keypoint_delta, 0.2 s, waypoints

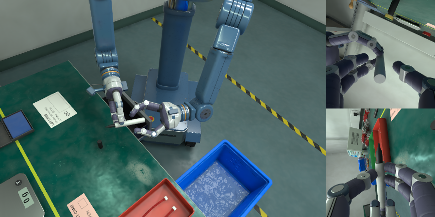R -81 582 397, 29 34 -89, -17 94 30, 9, tips 0 -13 145, 12 13 147, -12 13 147. L -31 590 404, -94 -7 -33, 29 34 -89, 39, tips 0 29 145, 12 -28 146, -12 -28 146. Camera 1461, 7 78 62, 100 -9 0

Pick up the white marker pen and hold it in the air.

R500500500498508503501491497t500518491i500486494m500486494 L500500500498499504501502496t500500500i500500500m500500501
